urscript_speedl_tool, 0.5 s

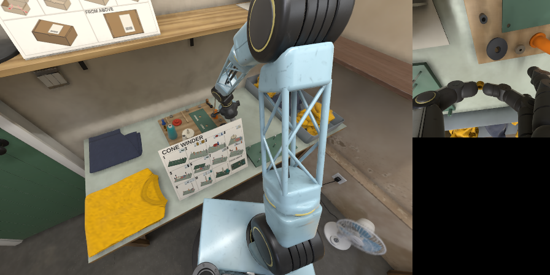R 159 699 643, 30 94 18, -30 -9 95, 7, tips 0 -18 158, 30 95 176, 0 13 160, -30 95 176. Base. Camera 1596, 0 81 59, 100 0 0

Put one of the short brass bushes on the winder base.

speedl(in_tool([-0.177, -0.131, 0.070, 0.10, -0.02, 0.24]), a=5)
rq_move(255)
set_thumb([0.000, 0.000, 0.000])
set_index([0.000, 0.000, 0.000])
set_middle([0.000, 0.000, 0.000])
set_ring([0.000, 0.000, 0.000])
set_base([0.000, 0.000, 0.000])
